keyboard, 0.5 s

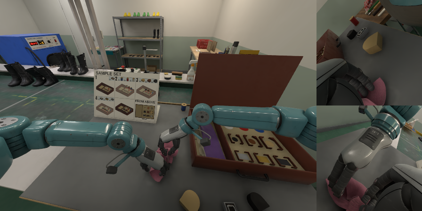R 43 436 239, -3 98 -20, -99 0 14, 1, tips 15 41 123, 21 58 124, 4 57 125. L -17 473 183, 0 100 4, -98 0 18, 43, tips 15 -18 124, 21 -76 125, 4 -76 125. Base. Head 0 37. Camera 490, 0 60 80, 100 0 0

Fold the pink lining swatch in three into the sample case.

R> x1 L> f3 x5 thumb 0 -1 1 index 0 2 0 middle 0 2 0
